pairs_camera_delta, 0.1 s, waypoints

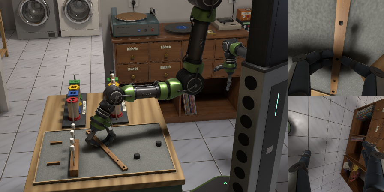R 474 -104 2252, -19 57 80, -34 -80 49, 126, tips 0 -75 146, 12 74 147, -12 74 147. L -181 215 1596, 1 90 43, -84 24 -48, 14, tips 0 18 128, 12 -13 130, -12 -13 130. Base. Camera 1717, -1 -90 -44

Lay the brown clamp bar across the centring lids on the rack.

R: position x=+0 y=+0 z=+0 rotation rx=-0.1 ry=-0.1 rz=-0.1 index index_x=+0 index_y=+0 index_z=+0 middle middle_x=+0 middle_y=+0 middle_z=+0 | L: position x=-12 y=-61 z=-8 rotation rx=-0.1 ry=+0.8 rz=+0.3 grip=-14 thumb thumb_x=+0 thumb_y=-10 thumb_z=-5 index index_x=+0 index_y=+8 index_z=-4 middle middle_x=+0 middle_y=+7 middle_z=-4 | base forward=+0 left=+0 turn_left=+0.0
